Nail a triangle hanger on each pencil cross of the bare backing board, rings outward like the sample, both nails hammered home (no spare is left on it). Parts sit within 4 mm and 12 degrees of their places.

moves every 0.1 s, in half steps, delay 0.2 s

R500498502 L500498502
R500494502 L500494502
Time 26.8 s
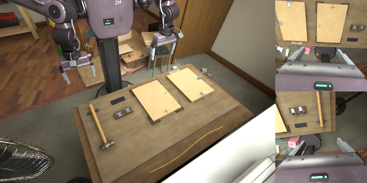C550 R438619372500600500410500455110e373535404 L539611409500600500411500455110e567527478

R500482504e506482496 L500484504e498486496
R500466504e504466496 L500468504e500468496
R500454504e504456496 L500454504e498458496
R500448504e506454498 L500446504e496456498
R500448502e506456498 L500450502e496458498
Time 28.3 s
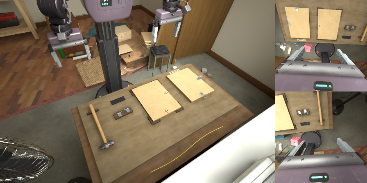C550 R438594372500600500411500455110e373509404 L539585409500600500411500455110e567502477

hold
R500496504
B504495493
B514485478
B524475461
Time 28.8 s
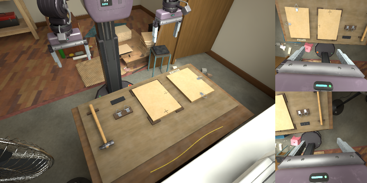C550 R436593371500600500410500457110e372509404 L537585407500600500410500457110e567502476

B530468452
B530468453
B523476464
B511488482
hold
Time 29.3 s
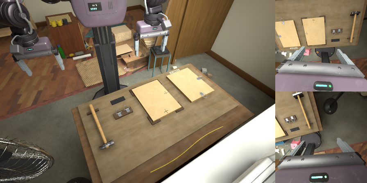C550 R408595353501600502404501471110e351509399 L513586374501600501404501470110e554502440

hold
hold
L496502492
hold
hold
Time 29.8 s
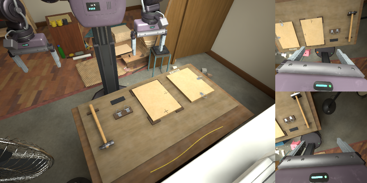C550 R410593357500600500404500471110e350509399 L515585378500600500404500471110e554502440

hold
hold
hold
R504496506 L504498506
hold
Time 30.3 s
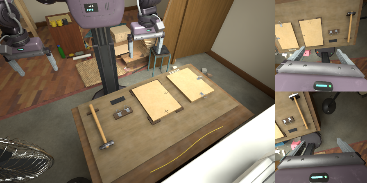C550 R409593356500600500404500471110e350509399 L514585377500600500404500471110e553502439

L496504496500504500500
L496506496500510500500
L498506498500514500500
L500508500500518500500
L500510498500524500500e498514484
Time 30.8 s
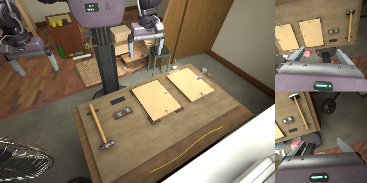C550 R408594356500600501404500471110e350509399 L513586375500600500403500477110e553502438

L498514494498530500500e498518482
L496518490498534500500e496516480
L496522488500538500500e494516478
L494524488500544500500e494518478
L494526490498548498500e494522478
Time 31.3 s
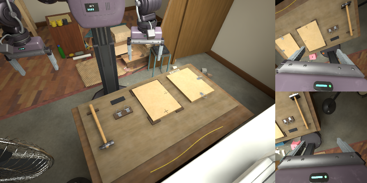C550 R409594356500600500404500471110e350509399 L513592372500600500401500511110e552506434

R500498504 L492528490498550498500e494524476
L492530488500554500500e492524474
L492532486500558500500e492526474
L490536488500560500500e494530476
L490538488498562500500e494532476
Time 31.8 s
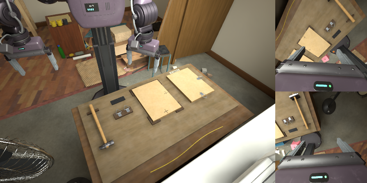C550 R409594356500600500404500471110e350509399 L510601368501600500419501559110e551512428

L490540490498566500500e492532476
L488542490500568498500e490534474
L486542492500568498500e488536474
L486544492500568500500e490540476
L486546492500570500500e490540478
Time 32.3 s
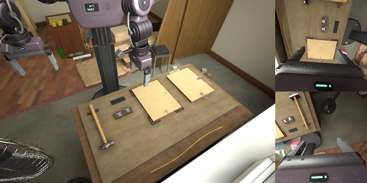C550 R409594356500600500404500471110e350509399 L507611365501600499464501593110e549521422

L486546494500570500500e490538480
L486546496498570500500e490538482
L484544498498568500500e488542482
L484544500500568500500e488540484
L484544500500566500500e486540484
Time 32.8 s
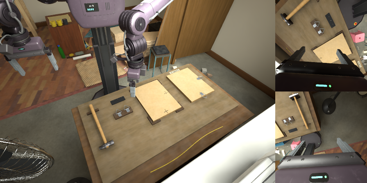C550 R408594356500600500404500471110e350509399 L502625362501600499535501594110e547531417

L484544502500564500500e486538486
L486544504500562500500e488538488
L486542506500560500500e488540490
L486538506500556500500e488536490
L486536506500552500500e486534492
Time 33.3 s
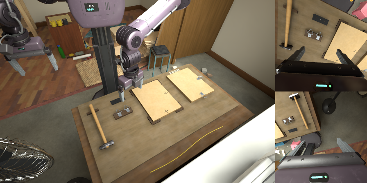C550 R408594356500600500404500471110e350509399 L497638362500600500582500557110e545541414

L488532506500550500500e488532494
L490532508500546500500e490530496
L490528508500542500500e488526494
L490526508500538500500e488524496
L490522508500532500500e490524498
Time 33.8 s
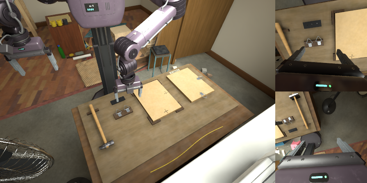C550 R408594356500600500404500471110e350509399 L494646363500600500598500520110e542550412

L492518506498528500500e492520498
L494516508500524500500e492518498
L496512506500518500500
L498508504500512502500
L498506506500508502500
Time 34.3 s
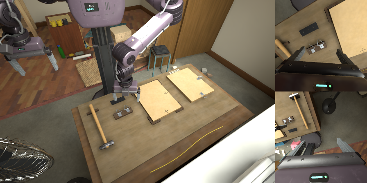C550 R408594356500600500404500471110e350509399 L492651364501600500600499495110e540554412

L500502506500504500500
hold
L502498502
hold
hold
hold
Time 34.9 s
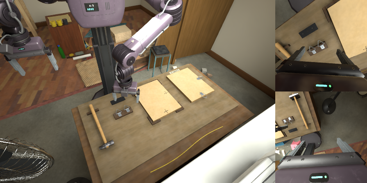C550 R408594356500600500404500471110e350509399 L492652365500600500600500491110e540555412

hold
L500496504
hold
L502498504
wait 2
L502506502500500500460
L502514502500500500460
L500524502500500500460
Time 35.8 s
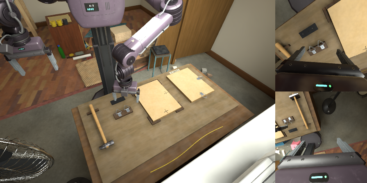C550 R408594356500600500404500471110e350509399 L492652365500600500600500491110e540555412

L500530502
L500532500
L502534500498498500460
L502534500498498500460
L500534502500500500471
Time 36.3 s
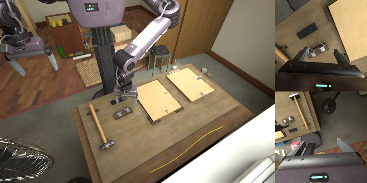C550 R408594356500600500404500471110e350509399 L491660364500600500600500491076e538559412

L500526502
L500520502
L502516502
L502512502
L500508504
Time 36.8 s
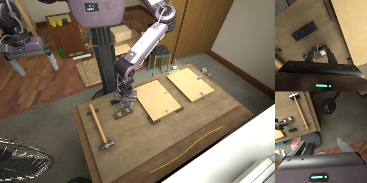C550 R408594356500600500404500471110e350509399 L491668364500600500600500491040e535563412

L500506504
hold
L502502502498500500486
hold
hold
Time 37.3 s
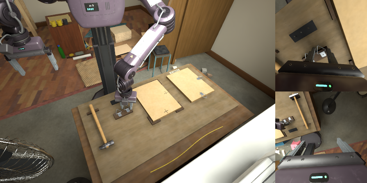C550 R408594356500600500404500471110e350509399 L491670364501600500600499491040e535564412

hold
hold
L502502502500500502500
hold
hold
hold
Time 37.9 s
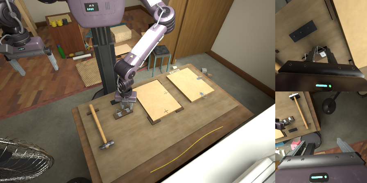C550 R408594356500600500404500471110e350509399 L491670364500600500600500492030e535564412

hold
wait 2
L502494504
L502484504500498500500
L504472502500494500500
L510468500500486500500
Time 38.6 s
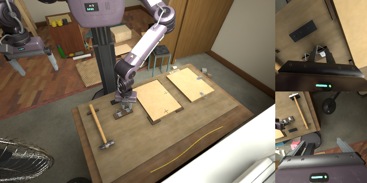C550 R408594356500600500404500471110e350509399 L491668364500600500600500492030e536563412

L524470498500468500500
L534478499500450500500
L540484497500440500500
L542488495500436500500
L544488495500434500500
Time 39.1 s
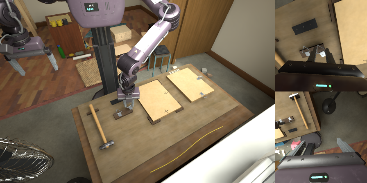C550 R408594356500600500404500471110e350509399 L497662363500600500598500521030e542562415

L544488495500434500500
L542490495500436500500
L542492497500436500500
L544492497500436500500
L544492495500436500500
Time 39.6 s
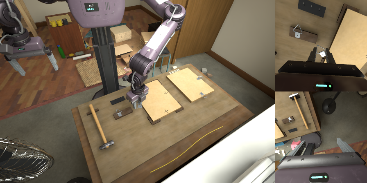C550 R408594356500600500404500471110e350509399 L509659361500600500567500575030e548564419

L544492495500434500500
L542492495500434500500
L542492495500436500500
L542494497500436500500
L542496497500434500500
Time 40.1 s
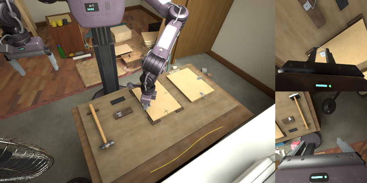C550 R409594356500600500404500471110e350509399 L522657359500600500504500600030e551566422

L544496495498434498500
L544496495498434498500
L542496497500436500500
L542498497500436500500e500498498
L542498495500434500500
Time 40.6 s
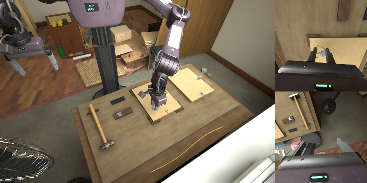C550 R409594356500600500404500471110e350509399 L533657357500600500444500583030e553567425

L542498495500434500500
L542500497500436500500
L542500497498436500500
L540500495498440500500
L532500499500452500500
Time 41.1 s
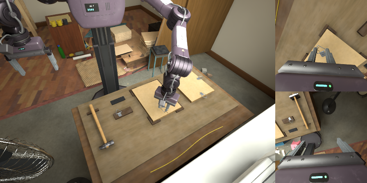C550 R409594356500600500404500471110e350509399 L544657355500600500408500540030e554568426

L518500500500468500500
L508498500500484500500
L502498502
hold
hold
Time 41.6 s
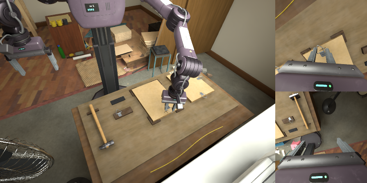C550 R409594356500600500404500471110e350509399 L550657354500600500400500508030e553568425

hold
hold
hold
L498498504
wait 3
L500506502
L500516502
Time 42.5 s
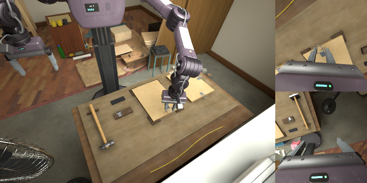C550 R409594356500600500404500471110e350509399 L550657354500600500400500509030e553568425

L500528504500498500500
L500534504
L500532504498498500500
L500526504
L500518504
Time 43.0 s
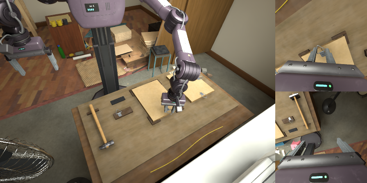C550 R409594356500600500404500471110e350509399 L550664354500600500400500508030e551572424

L498510502500500500500
L498506502
L500504504500500500510
L500502504500500500508
hold
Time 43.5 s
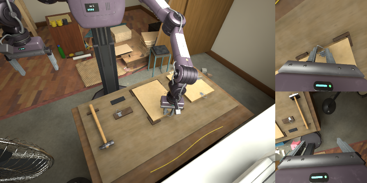C550 R409594356500600500404500471110e350509399 L550668354500600500400500507030e549573423

hold
hold
hold
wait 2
L500494504
L498486506
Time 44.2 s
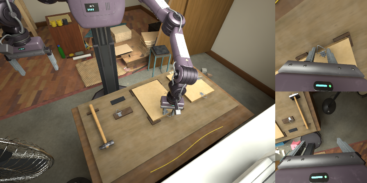C550 R409594356500600500404500471110e350509399 L550668354500600500400500507038e548573423

L492474508498498500500
L482470510494498500475
L458474519490496500500
L433478531486494502500
L417482535482492502500e535512549
